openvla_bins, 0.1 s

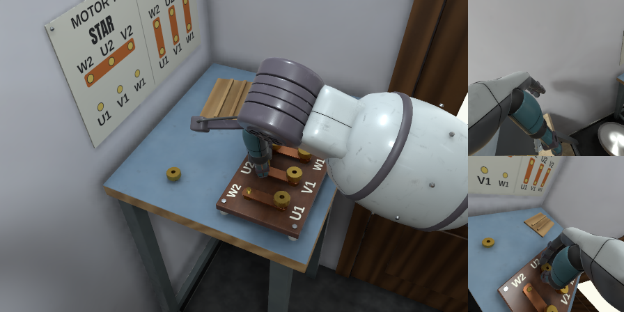R 46 8 704, 2 69 72, 7 -72 69, 15, tips 17 40 153, 34 71 154, 10 79 155. L -288 111 244, 4 70 71, 90 28 -33, 119, tips 21 13 152, 30 -130 154, 6 -130 154. Base. Camera 570, -4 -70 -71

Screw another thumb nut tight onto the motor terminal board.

129 128 128 128 122 122 0 126 122 132 128 131 129 128 131 130 128 128 128 128 128 128 255 128 128 128 128 128 128 128 128 128 128 128 128
